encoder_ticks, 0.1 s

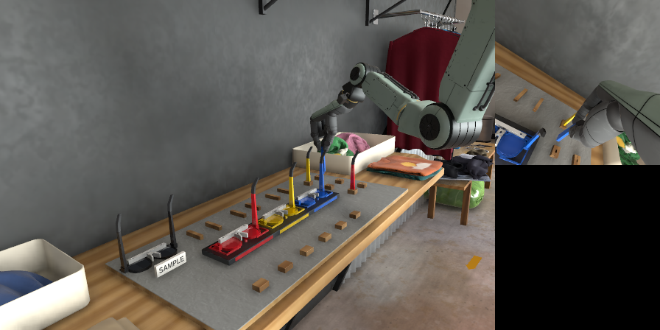R joints 13 17 97 17 -77 -26, 678 -55 168, 6 1 -100, 97 25 6, 0, tips 19 46 148, 22 69 150, 8 54 76, -13 51 67. Torso joints 774. Base. Camera -265 715 436, 86 -44 -26, -47 -88 -5
2192,2240,3146,2246,1173,1756,0,19,46,148,22,69,150,8,54,76,-13,51,67,774,0,0,2048

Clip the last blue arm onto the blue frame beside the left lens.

2156,2234,3168,2224,1166,1793,0,22,63,142,25,52,143,8,54,76,-13,50,68,774,0,0,2048
